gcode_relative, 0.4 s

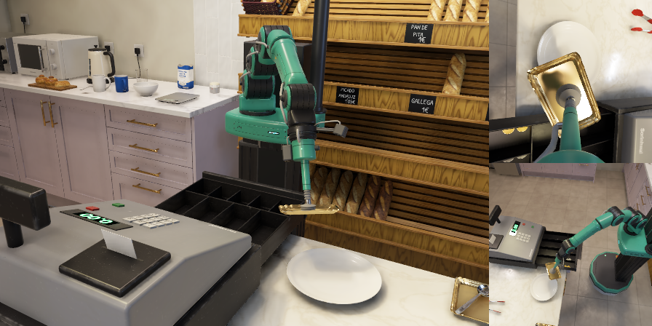R 619 417 89, 39 29 -87, 89 11 44, 0. Camera 1463 707 551, -82 -44 -36, -48 88 1

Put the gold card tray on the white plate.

G91 G1 X33.1 Y54.5 Z-48.0 A1.0 B-6.3 C5.8 S0.0
